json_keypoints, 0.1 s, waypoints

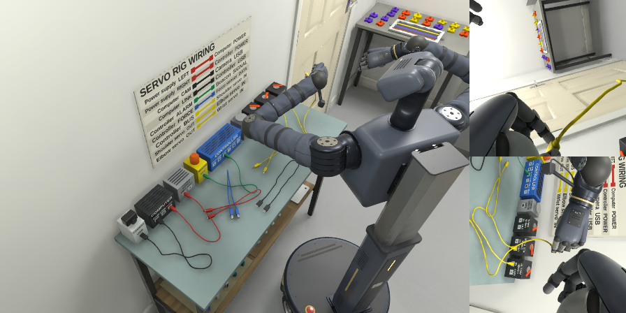R 508 -219 341, 67 -4 -74, 6 100 0, 17, tips 15 25 124, 15 69 125, 6 43 74, -10 40 66, -22 39 60. L 607 -16 282, 85 14 -50, -17 99 0, 0, tips 15 -36 123, 16 -58 124, 7 -45 62, -10 -43 56, -22 -42 51. Base. Camera -531 743 1172, 64 -23 -73, -33 -94 0
{"right": {"points": [428.0, -214.6, 430.6, 507.0, -237.7, 341.3, 509.1, -201.1, 341.3], "thumb": [14.9, 24.5, 124.3], "index": [15.3, 68.9, 125.5], "middle": [6.1, 43.5, 74.4], "ring": [-10.1, 40.0, 65.8], "little": [-21.7, 39.1, 59.5]}, "left": {"points": [504.7, -33.0, 341.8, 605.4, -5.9, 281.6, 608.7, -25.6, 281.7], "thumb": [15.0, -36.4, 123.0], "index": [15.9, -58.0, 124.4], "middle": [6.9, -44.8, 62.5], "ring": [-10.4, -42.7, 55.8], "little": [-21.8, -41.7, 50.6]}, "base": [0.0, 0.0, 0.000]}

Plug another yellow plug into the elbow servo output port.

{"right": {"points": [428.1, -215.0, 430.6, 507.0, -237.6, 341.2, 509.1, -201.3, 341.3], "thumb": [15.0, 24.6, 124.3], "index": [15.4, 68.4, 125.6], "middle": [6.0, 43.6, 74.5], "little": [-21.2, 38.8, 58.5]}, "left": {"points": [543.0, -57.6, 283.6, 633.2, -18.3, 214.3, 639.3, -37.3, 214.3], "thumb": [18.1, -61.4, 112.0], "index": [20.9, -33.3, 112.9], "middle": [6.9, -44.8, 63.4], "ring": [-10.6, -43.0, 55.7], "little": [-21.0, -40.8, 51.2]}}
